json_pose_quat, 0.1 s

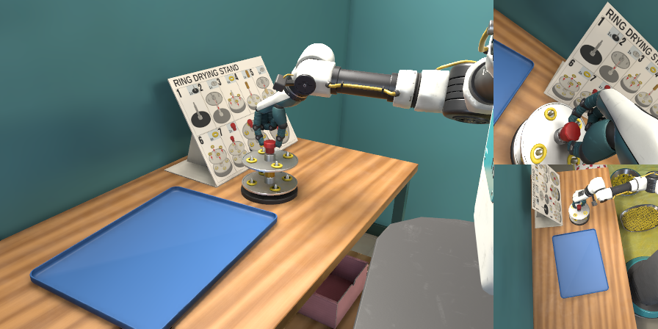R 470 -562 136, 1 0 -100, 95 -31 1, 12, tips 7 29 125, 23 66 126, 6 45 69, -10 41 62, -22 41 55. Base. Camera 137 380 502, 36 -85 -39, -92 -39 0
{"arm": {"position": [0.470, -0.562, 0.136], "rotation": [0.001, 0.809, 0.588, 0.004], "gripper": 0.012, "thumb": [0.007, 0.029, 0.125], "index": [0.023, 0.066, 0.126], "middle": [0.006, 0.045, 0.069], "ring": [-0.010, 0.041, 0.062], "little": [-0.022, 0.041, 0.055]}, "base": [0.000, 0.000, 0.000]}

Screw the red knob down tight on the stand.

{"arm": {"gripper": 0.000, "thumb": [0.019, 0.038, 0.121], "index": [0.018, 0.057, 0.123], "ring": [-0.010, 0.042, 0.061], "little": [-0.021, 0.041, 0.055]}}
